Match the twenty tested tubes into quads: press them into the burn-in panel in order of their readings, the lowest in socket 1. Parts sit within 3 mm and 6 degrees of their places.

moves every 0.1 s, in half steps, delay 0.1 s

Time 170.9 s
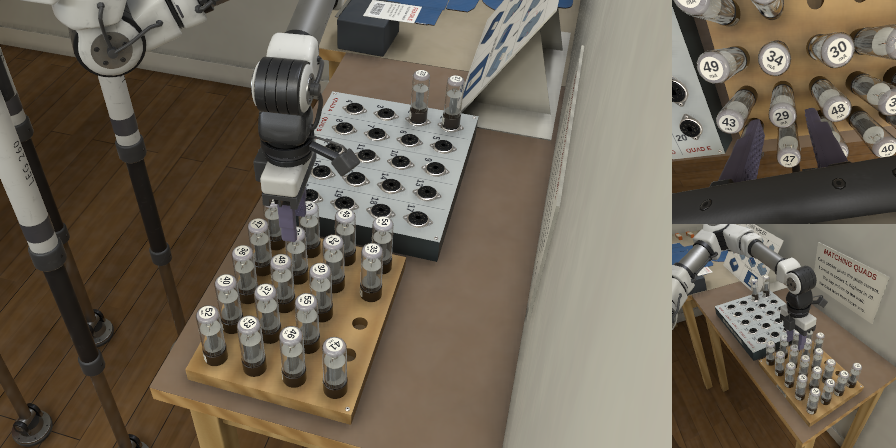C544 R482683441500600500479500402043e493618530

R501536504
R501554504
R502560502
R500558500
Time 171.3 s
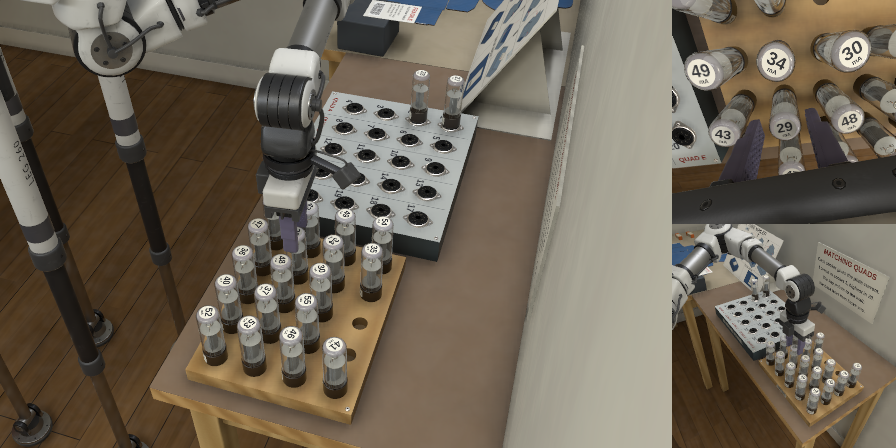C544 R482691441500600500479500402043e494621530

R500550500500500500479
R500530500
R500514500
R500504500
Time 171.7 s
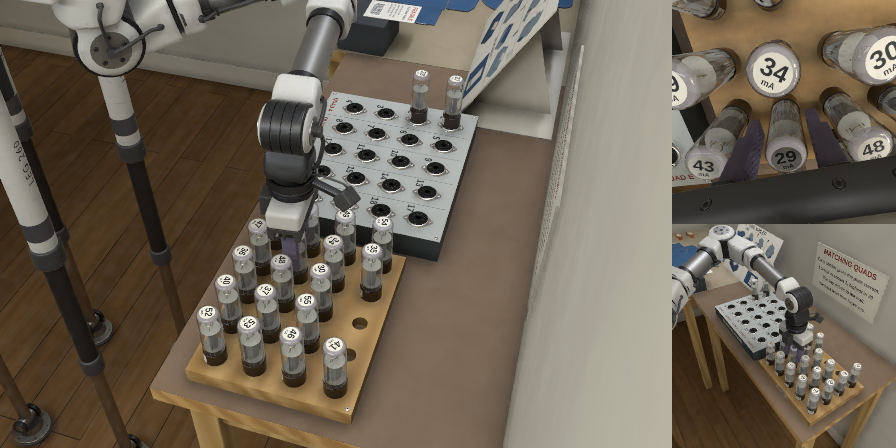C544 R482699441500600500479500402043e496625529

hold
hold
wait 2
R500480500
R500454500500500500490
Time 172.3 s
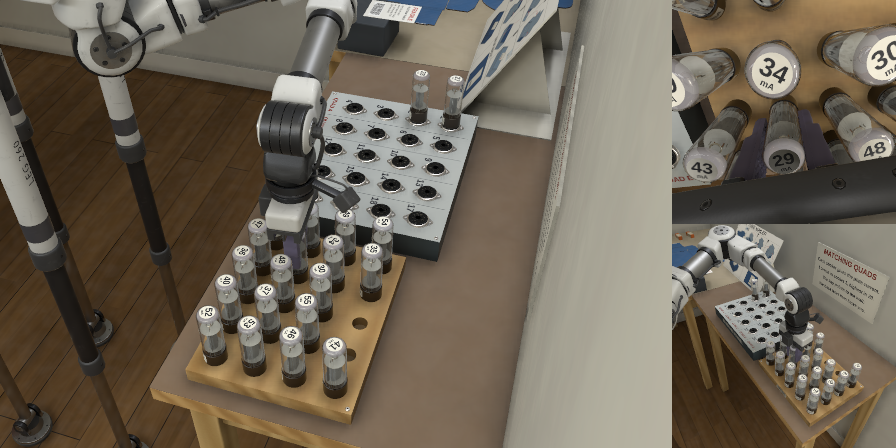C544 R482699441500600500479500402029e496626529

R500422500
R498400500
R500388498
R500386500
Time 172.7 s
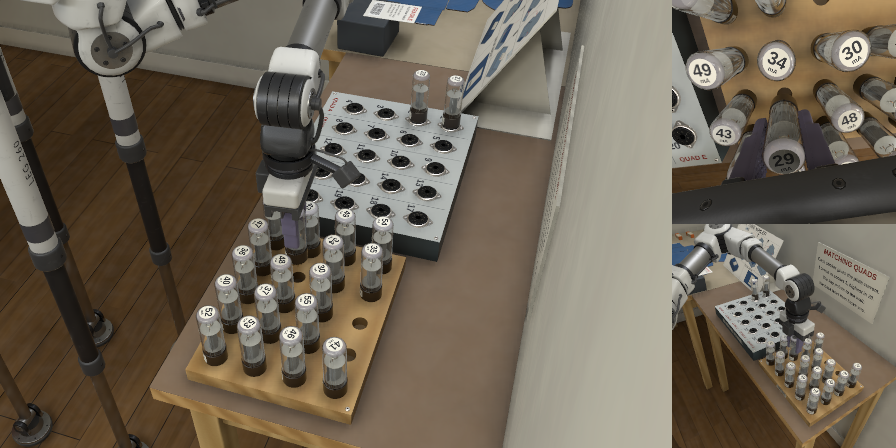C544 R482686441500600500479500402029e494619531

R501386504500502500500
R506392513
R519416544502502500500
R533448577502502500500
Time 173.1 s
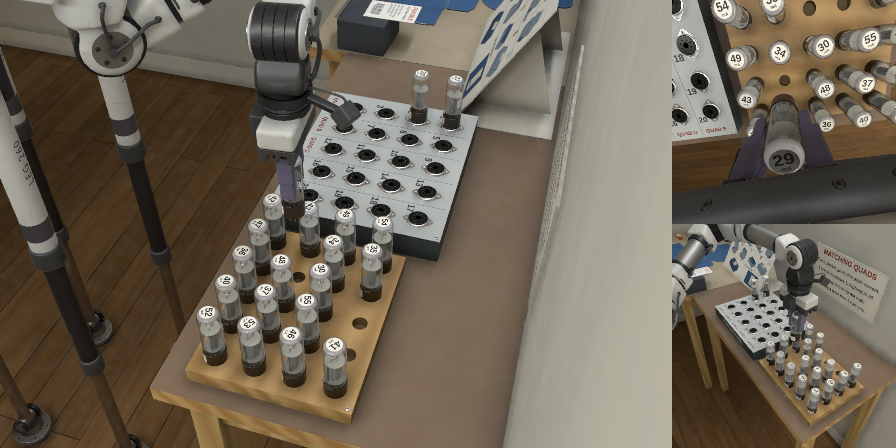C544 R482663442500600499478499402029e490610532

R542482599
R545504605500502500500
R545516605502504500500
R545518605
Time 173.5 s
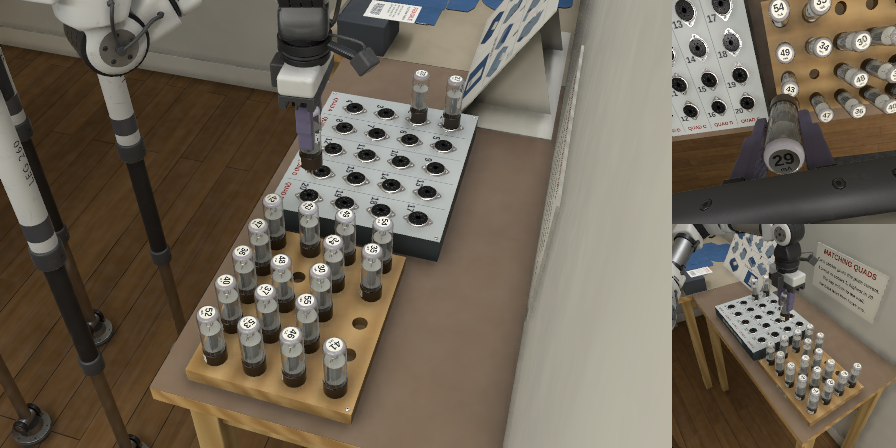C544 R490657460500600499477499403029e484612549

R545518605
R545520605500502500500
R547520606500504498500e438512575
R547520606502504498500e432492567
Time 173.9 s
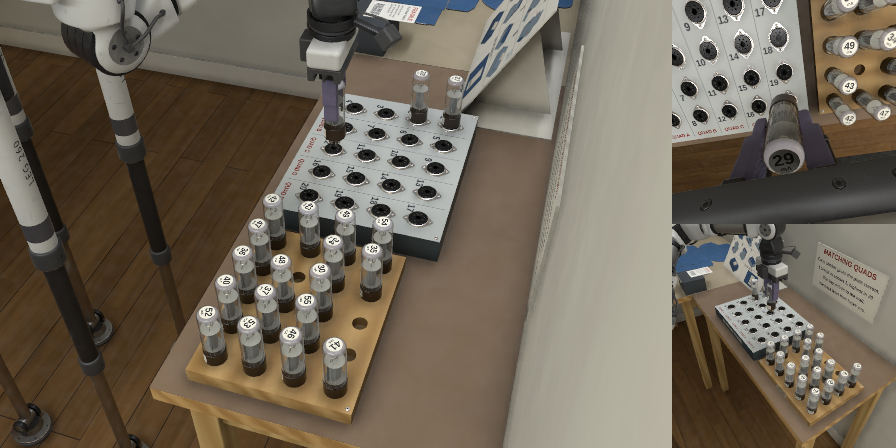C544 R498661481500600499475499403029e475621566

R544518607e435500560
R545518605500502500500e444522553
R547518606500502500500
R545520605502502500500
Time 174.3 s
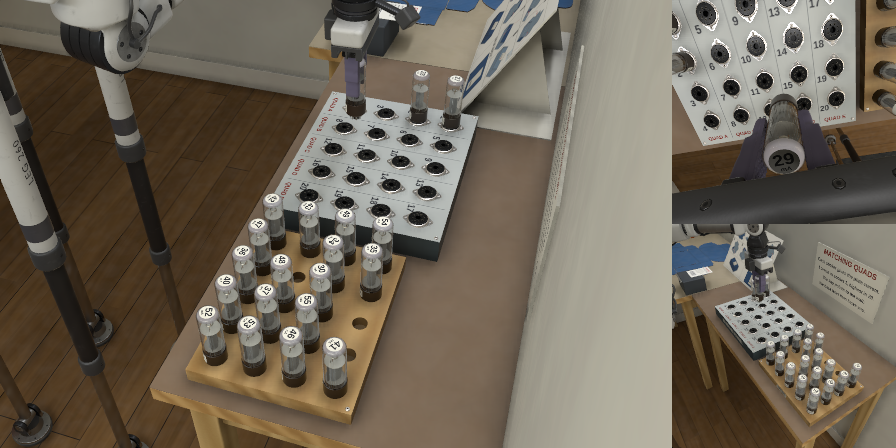C544 R507665502500600499473500404029e462622579

R545520605502502498500
R545522605
R543528603502502500500
R539536594502502500500
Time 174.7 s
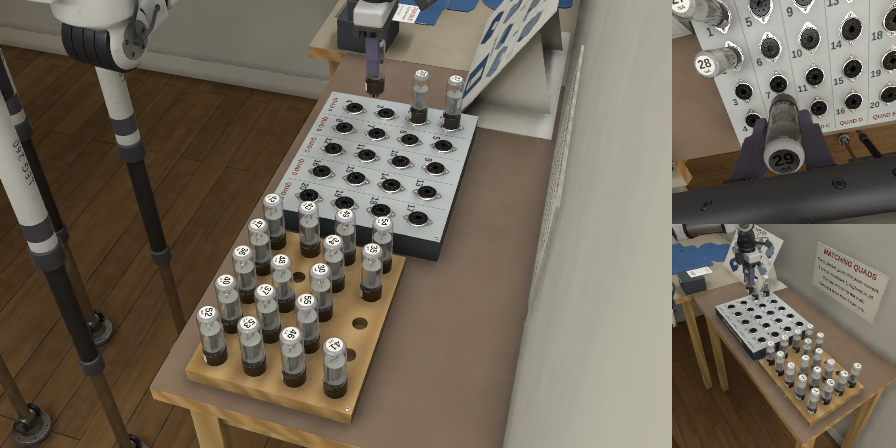C544 R515669523500600499471499404029e453628586

R529542566
R516542537
R506530513
R501514504
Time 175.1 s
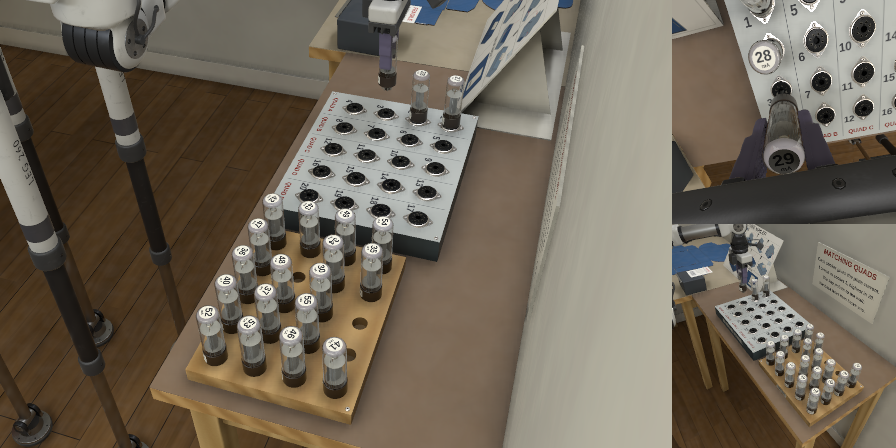C544 R521677537500600500470500405029e449633589

hold
R500500498
hold
hold
hold
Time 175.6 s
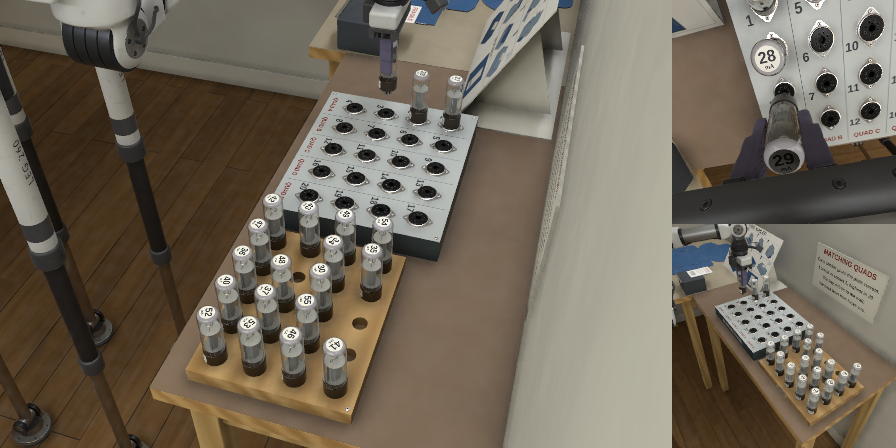C544 R521679537500600500470500404029e449634589

R498518500
R498536502
R498550502
R498546500
R498536500
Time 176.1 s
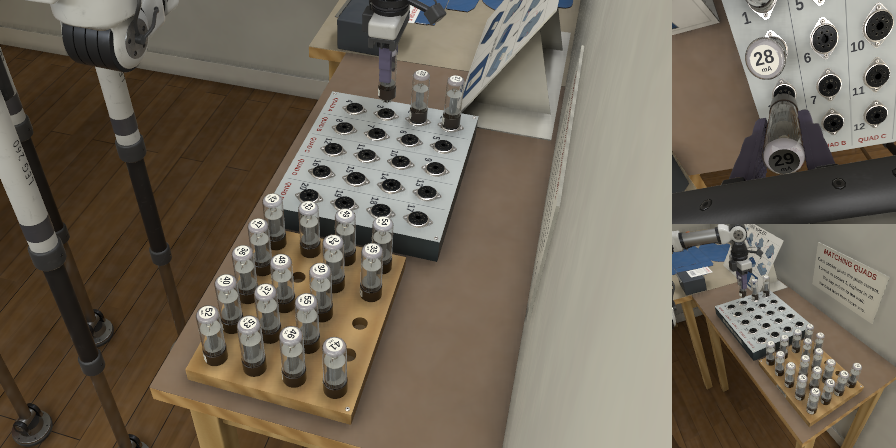C544 R521685537500600500470500404029e448637590

R500522500
R500516500
R500512500
R500508500
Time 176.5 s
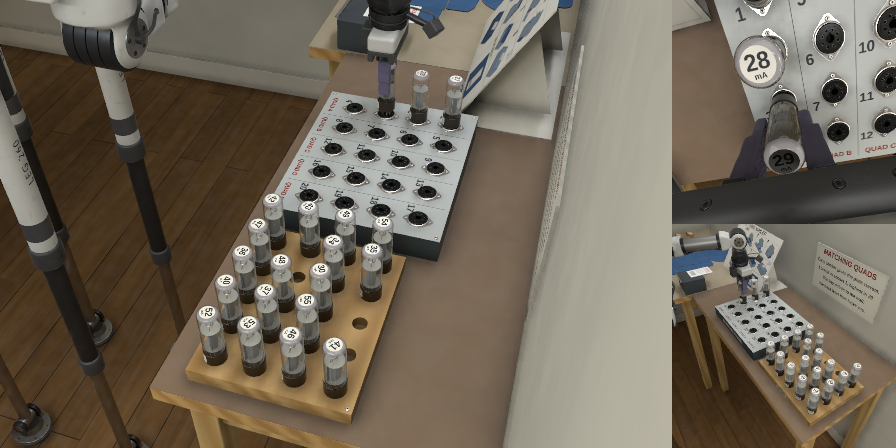C544 R521690537500600500470500404029e448640590

hold
hold
hold
R500510500
R500520500
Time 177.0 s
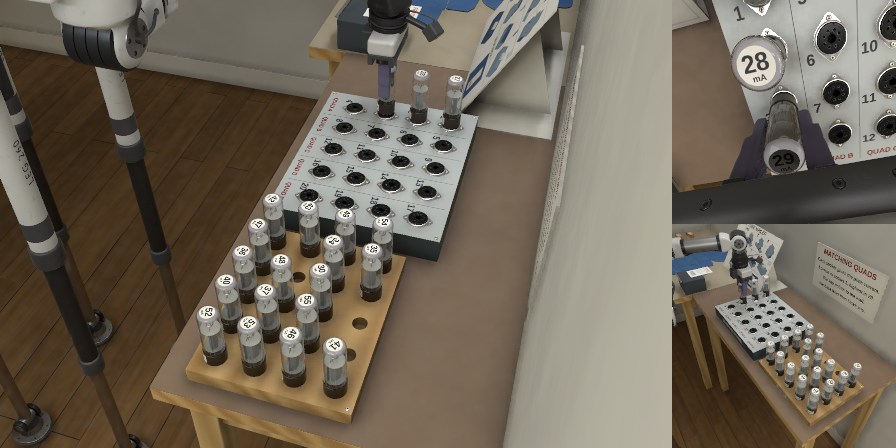C544 R521691537500600500470500404029e448641590

R500524500
R500522500
R498524500
R498522500
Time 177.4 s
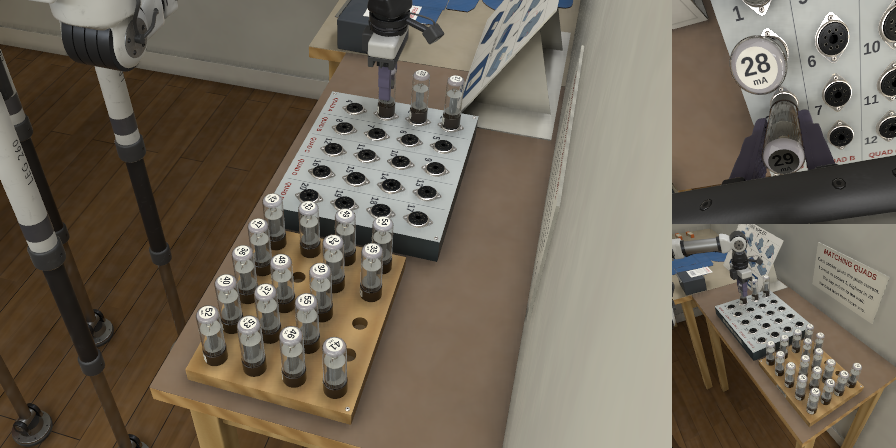C544 R521693538500600499470499404029e448642590

R498510500
R498498500
R498494500
hold
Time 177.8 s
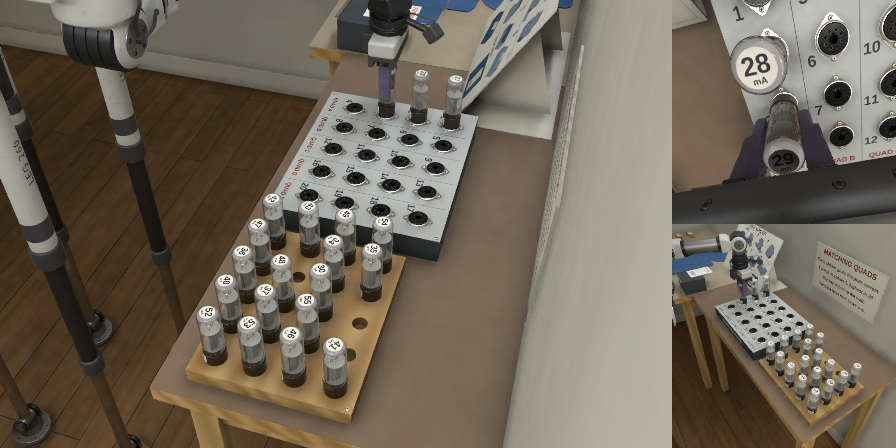C544 R521693538500600499470499404029e448641590

hold
R498498500502500500513
R498500500
hold
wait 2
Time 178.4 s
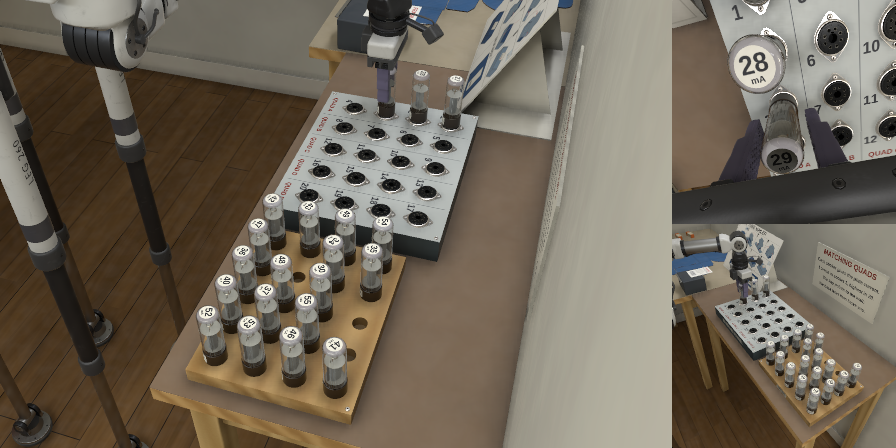C544 R521693537500600500470500404042e448641590

hold
hold
R500478498
R500452498
R500418498
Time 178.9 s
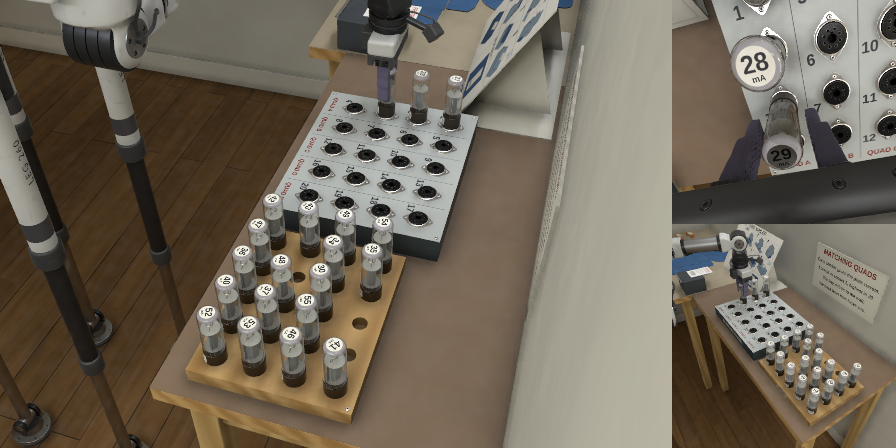C544 R521690537500600500470500404042e448641590

R499398496500496500500
R493396470498494500500
R486414443498492500500
R477450413500490500500
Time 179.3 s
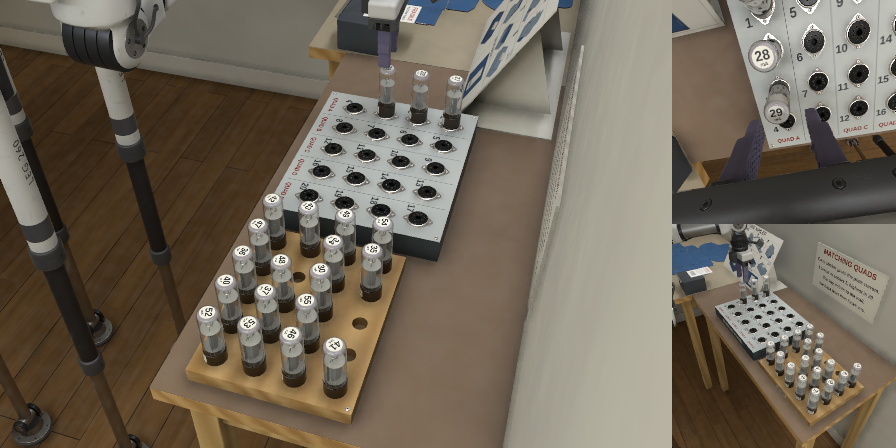C544 R520671534500600500473500404042e449631588

R472480394500488500500
R467502385500488502500
R467512385498486502500
R467516385498486500500
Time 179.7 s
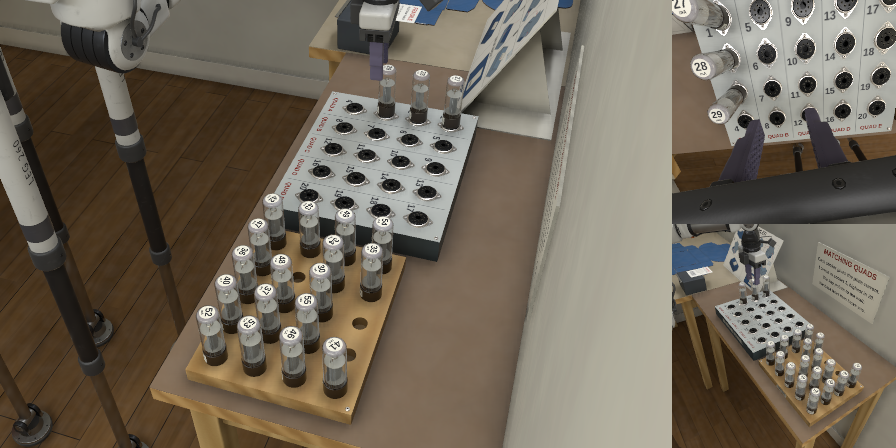C544 R514667513500600500481500402042e457625583

R468516383498486500500
R468514383500486500500
R467514385498484502500
R467514385498484500500
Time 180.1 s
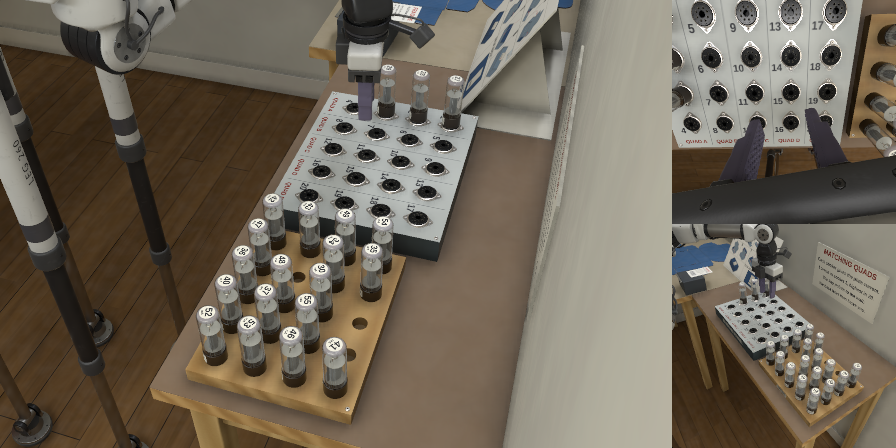C544 R508670490500600501491501400042e469622573

R469514385498484500500
R469514385500486500500
R467514385498486502500
R467514385498486500500
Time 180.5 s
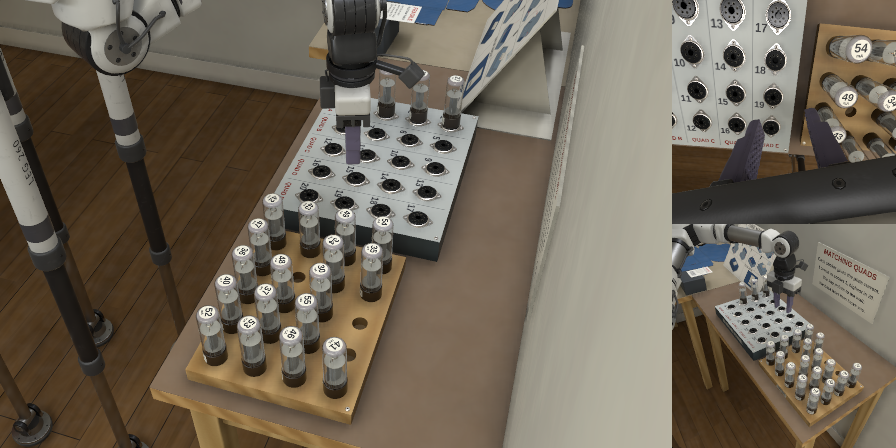C544 R503673467500600501502501400042e482619557

R467512385498486500500
R469514385498488500500e537486393
R469516385498488500500
R469518387498490500500
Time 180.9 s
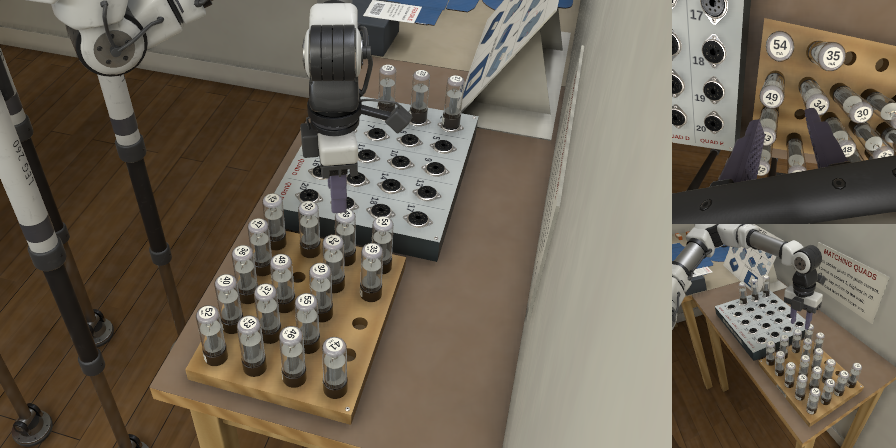C544 R497676444500600500511500401042e491617537

R470520391498492500500
R478526415498494500500
R487530445
R494522477498498500500
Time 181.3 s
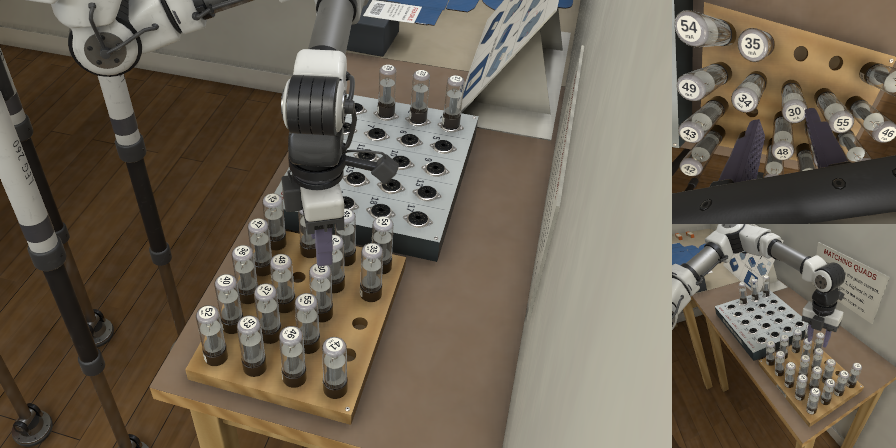C544 R492681424500600500517500401042e496617516

R497510493
R500502500
hold
hold
R500520500
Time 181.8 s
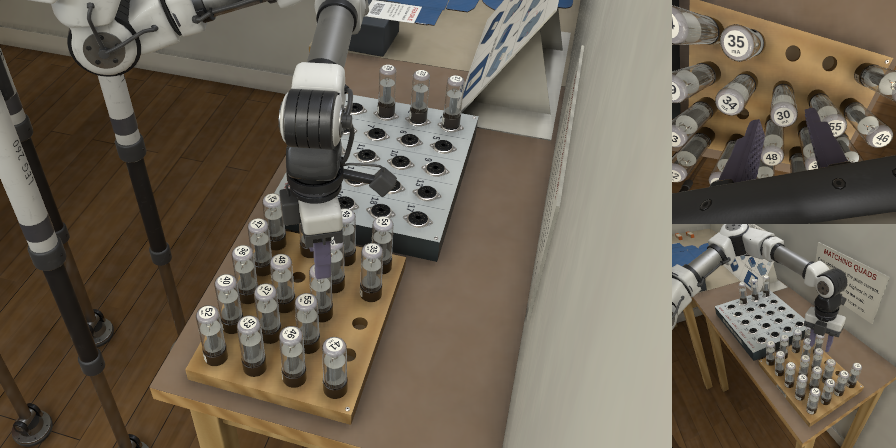C544 R491683423500600500517500401042e496618513

R500540500
R500558500
R500560500
R500558502
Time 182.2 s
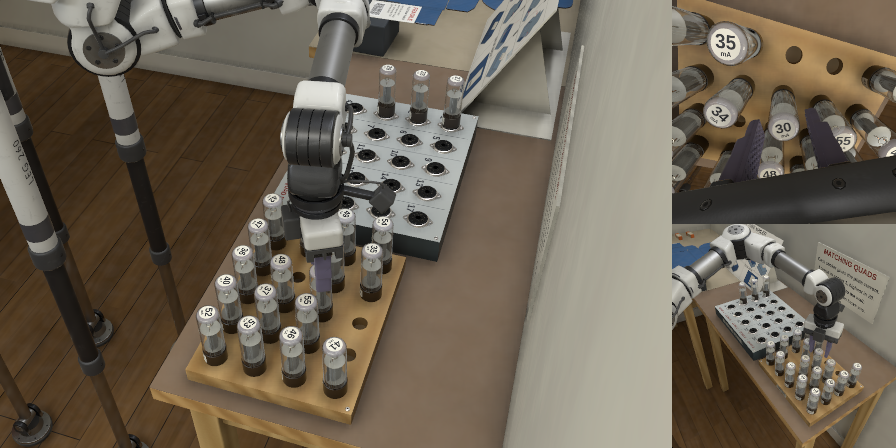C544 R491691422500600500517500401042e497621512

R500550500500500500479
R500532500
R502516500
hold
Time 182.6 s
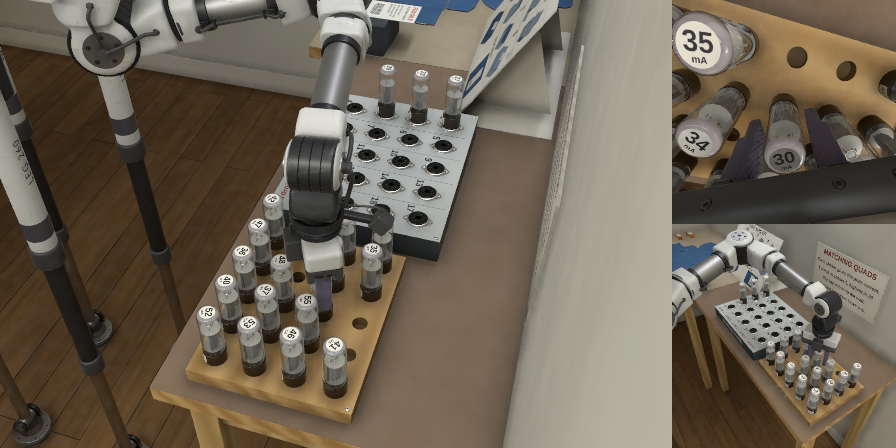C544 R491700422500600500517500401034e498626512

hold
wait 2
R500478500
R500452500
R498418500
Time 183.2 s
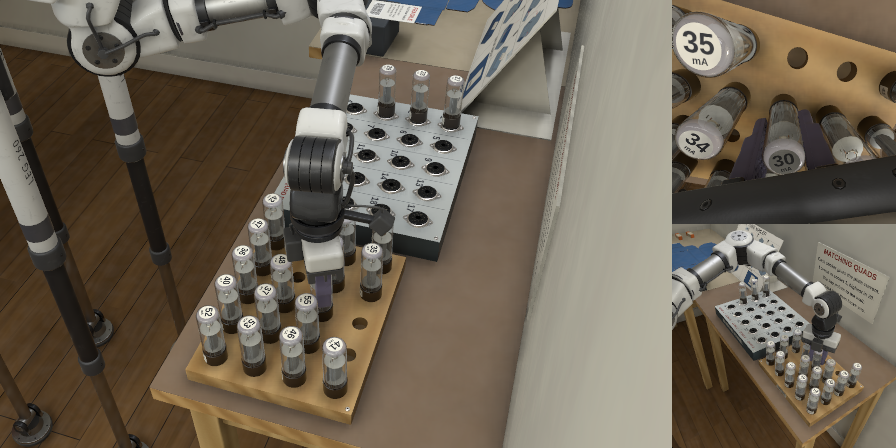C544 R491699423500600500517500401030e498626512

R498398500
R500384498500504500500
R500382500500506500500
R499384508500508500500
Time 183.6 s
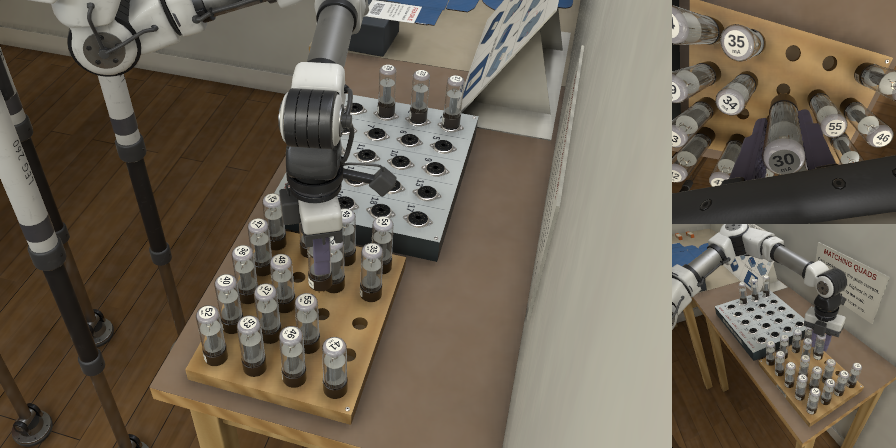C544 R491680423500600500516500401030e496617513

R501392520502508500500e493484515
R507420556502510500500e496502544
R513454590502510500500
R517486613502512500500
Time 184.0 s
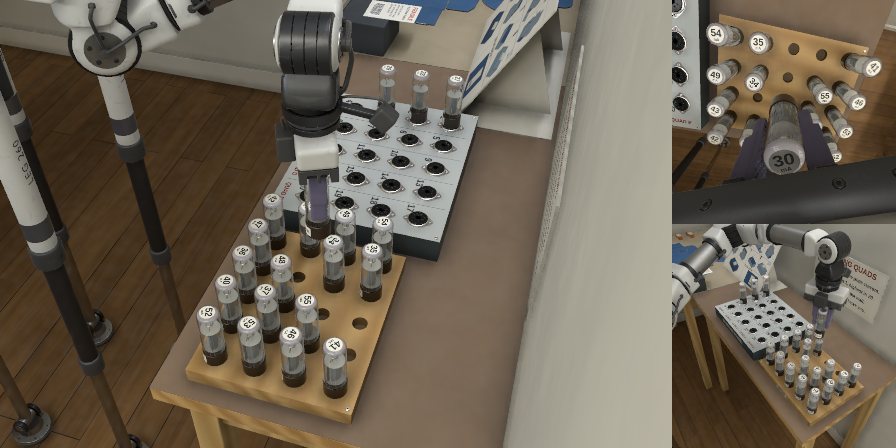C544 R491659427500600500510500401030e494612517

R516504617500512500500e476508614
R518516617502512500500e470512615
R518518619502514500500e464520612
R516518618502514502500e461532607
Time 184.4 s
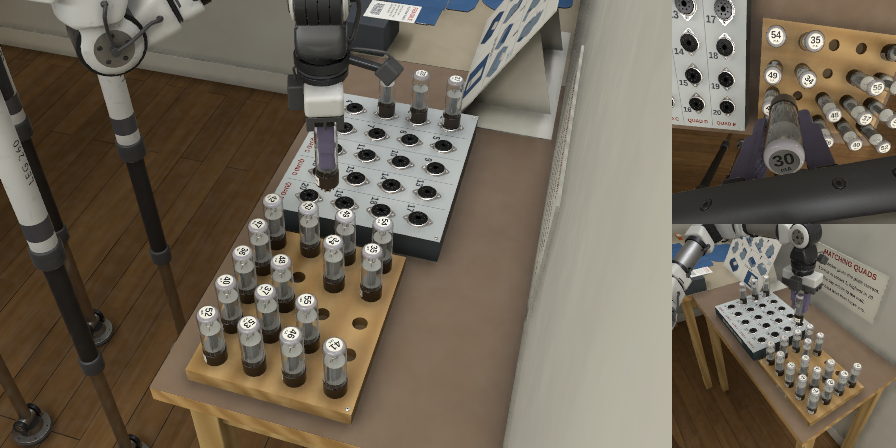C544 R495658450501600499502499400030e489614539

R516518617502514502500
R518518617502514500500e446532600
R518518617502514500500e435520596
R518516619502512500500e421502594
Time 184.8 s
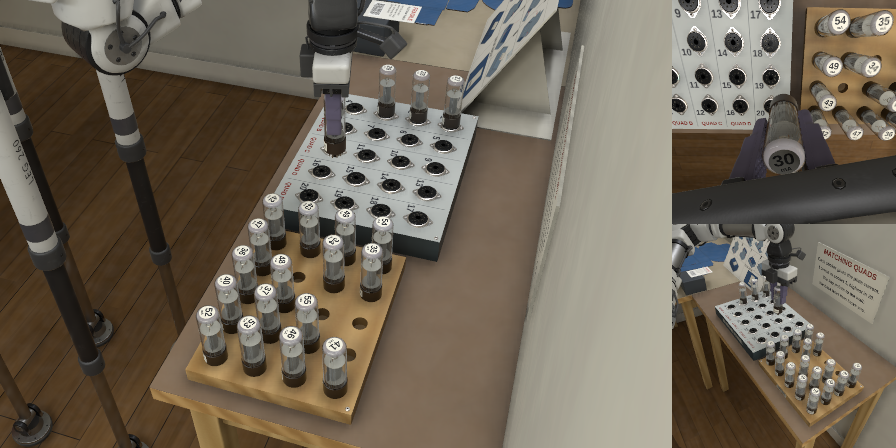C544 R497661474500600500492500400030e480620560

R516516617500512500500e414496585
R518516617500512500500e418512577
R518518617502512500500e421522570
R518516617502512500500e414504560
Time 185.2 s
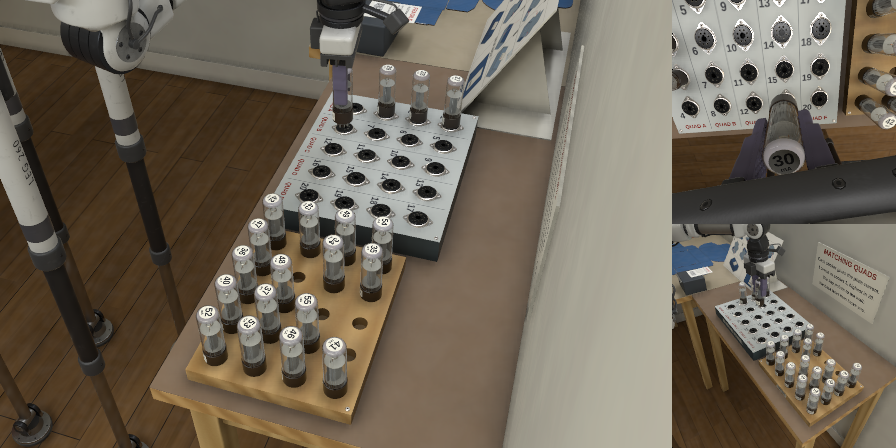C544 R500665497500600499483499401030e463622578

R516516618502512498500e414502552
R516516618502510498500e419514547
R516520617502508500500
R519526613500508500500
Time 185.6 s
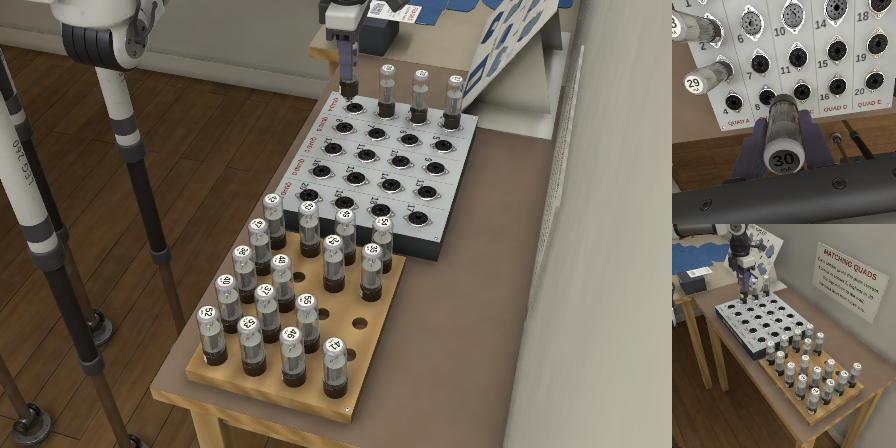C544 R503668520500600500475500403030e446625588

R516534606500508500500
R511540577
R505542543502502500500
R504530515
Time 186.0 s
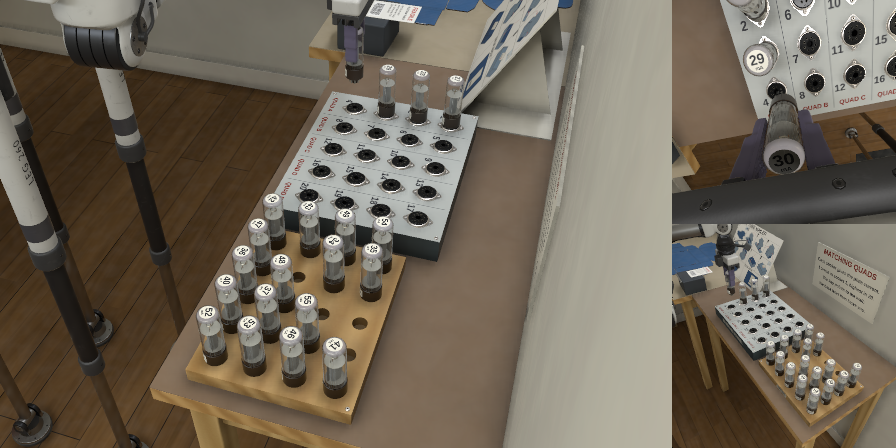C544 R506675541500600499471499404030e435632594

R501516504
hold
hold
hold
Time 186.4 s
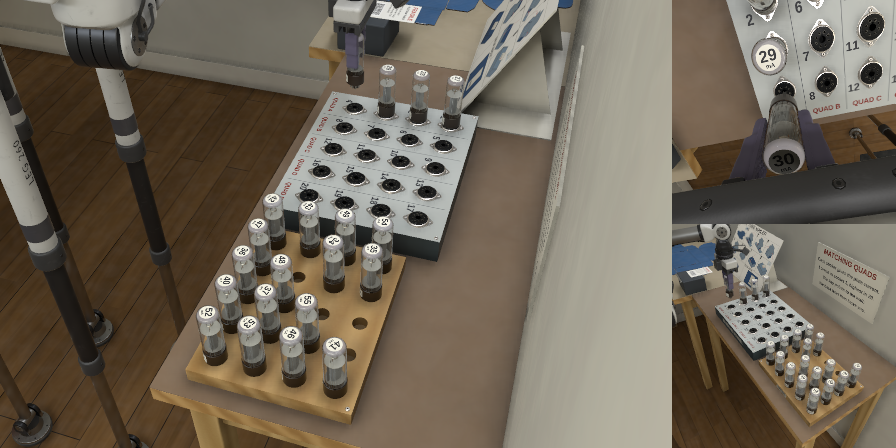C544 R506679543500600500470500404030e434634594

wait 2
R498518498
R498536498
R498550498
R500546500
R498536500
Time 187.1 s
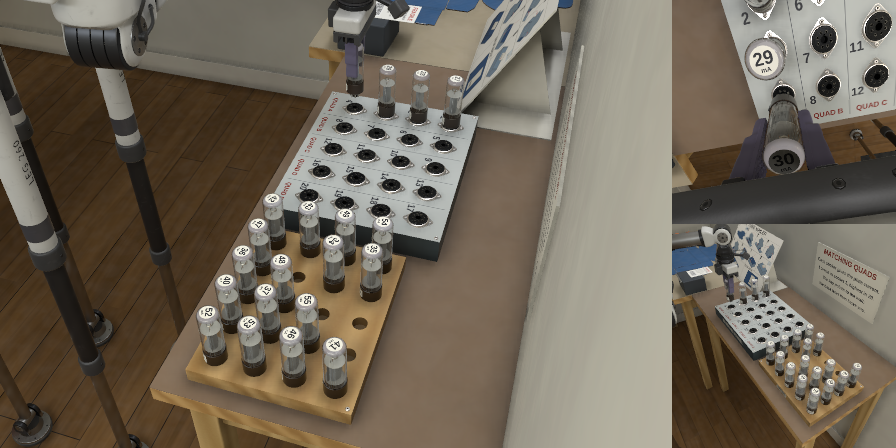C544 R506685542500600500471500404030e434637595

R500522502
R500514502
R500514500
R500510500
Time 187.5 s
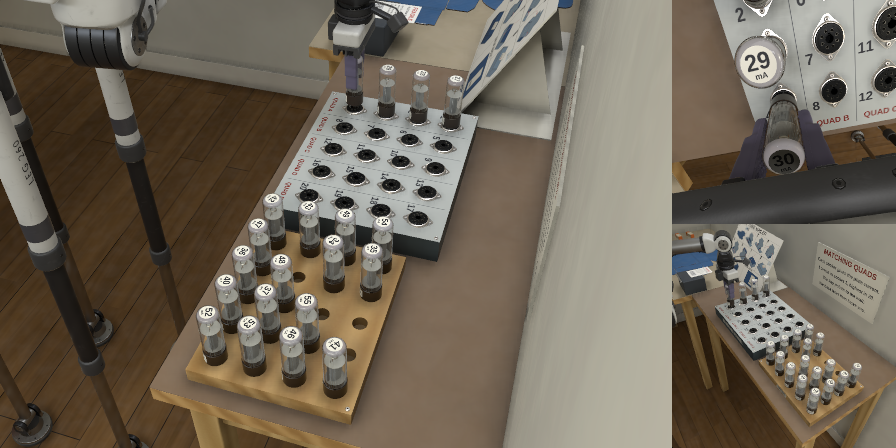C544 R506690542500600500471500404030e433640595

R500504500
hold
hold
R500510500
R500520500
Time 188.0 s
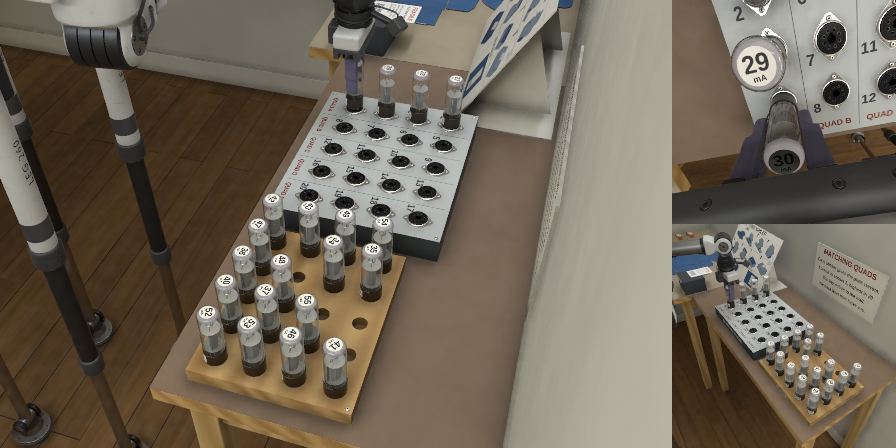C544 R506691542500600500471500404029e433641595

R500522500
R498522500
R498522500
hold
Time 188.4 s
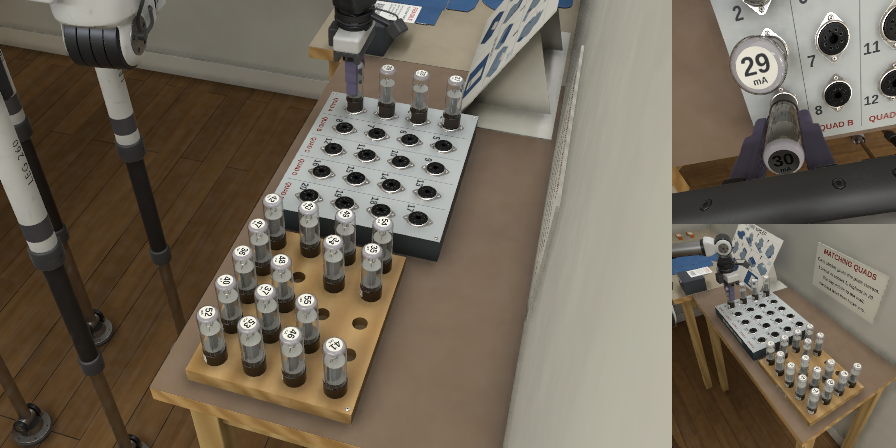C544 R506693542500600499471499404030e433642595

R498510498
R498496498
R498494498
hold
hold
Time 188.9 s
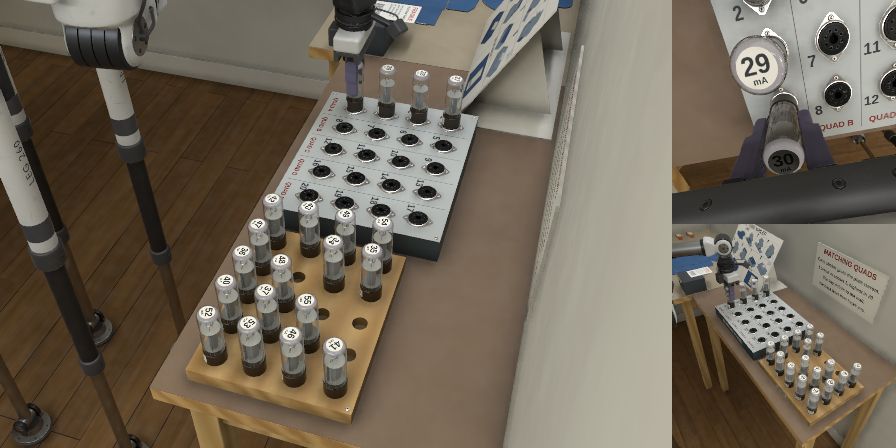C544 R506693542500600499471500404029e433641595

R498496498502500500513
R498500498
hold
hold
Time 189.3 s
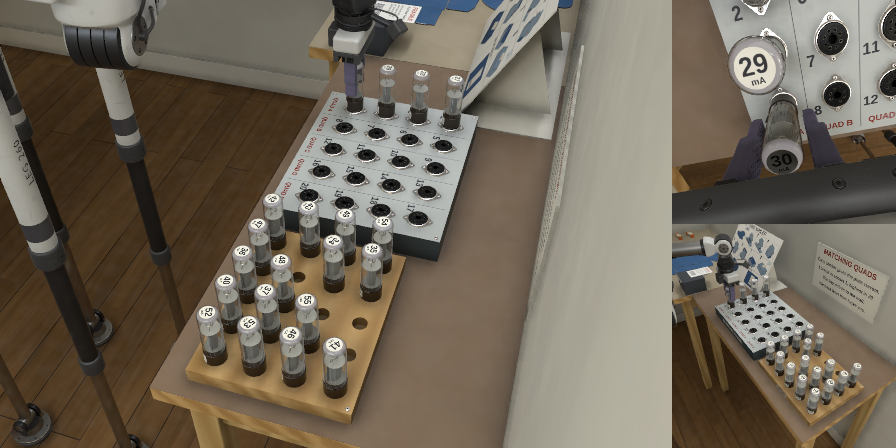C544 R506693542500600500471500404042e433641595

hold
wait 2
R500478500
R500452500
R500418500500502500500
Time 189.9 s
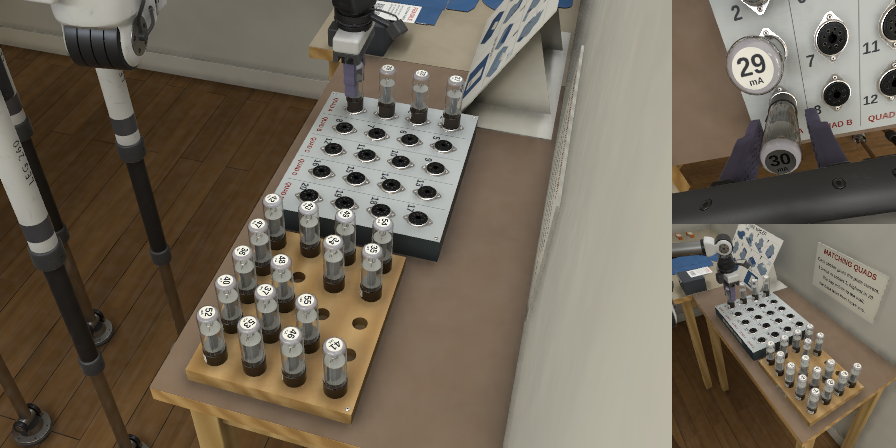C544 R506692542500600500471500404042e433640595

R499398494500506500500
R497396469498510500500
R494414440498512500500
R489450409500514502500
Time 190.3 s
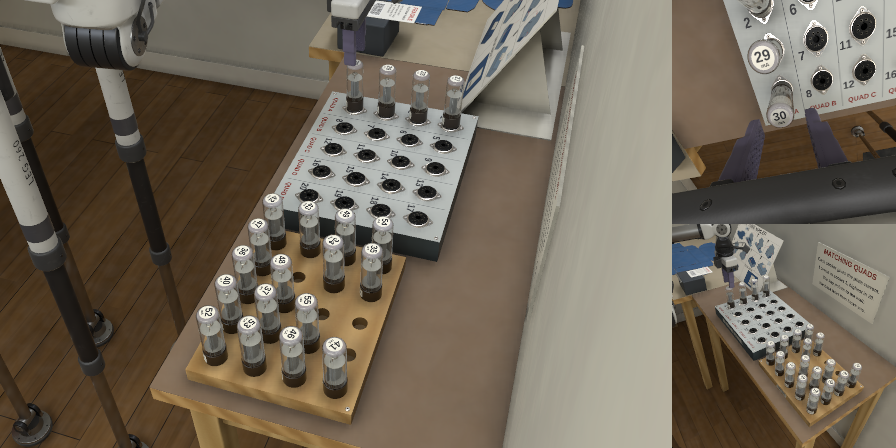C544 R506673540500600500467500406042e435631594

R489482390500516502500
R486504382500518500500
R486514380500520500500
R484516380500520500500
